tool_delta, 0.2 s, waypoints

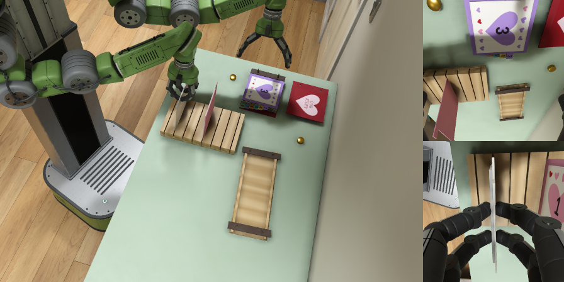R -38 1057 821, -4 100 1, 96 5 -27, 0, tips 19 -7 145, 18 7 146, -18 7 146, -18 -7 146. L 240 1035 967, -4 93 -36, 94 -8 -32, 126, tips 19 86 139, 18 -86 139, -18 -85 140, -18 86 139. Base. Camera 1219, 5 85 52, 100 -6 0

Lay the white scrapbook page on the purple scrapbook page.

R501501490t500521488i500467478m500468479r500533478 L495506512503499507500t500501500i500501500m500500500r500500500 B500500500
